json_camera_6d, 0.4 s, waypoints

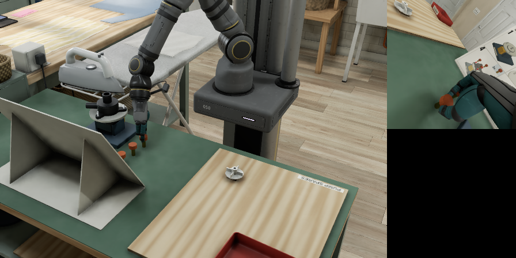R -157 23 1405, -1 85 53, -7 53 -85, 11, tips 13 23 104, 13 54 105, 6 37 53. Base. Camera 811, 1 -85 -53
{"arm": {"position": [-0.157, 0.023, 1.405], "rotation": [0.998, 0.042, -0.055, -0.069, 0.528, -0.846], "gripper": 0.011, "thumb": [0.013, 0.023, 0.104], "index": [0.013, 0.054, 0.105], "middle": [0.006, 0.037, 0.053]}, "base": [0.000, 0.000, 0.000]}

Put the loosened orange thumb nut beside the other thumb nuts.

{"arm": {"position": [-0.157, 0.023, 1.405], "rotation": [0.998, 0.042, -0.054, -0.068, 0.528, -0.846], "gripper": 0.013, "thumb": [0.013, 0.021, 0.104], "index": [0.013, 0.057, 0.105], "middle": [0.006, 0.037, 0.053]}, "base": [0.000, 0.000, 0.001]}
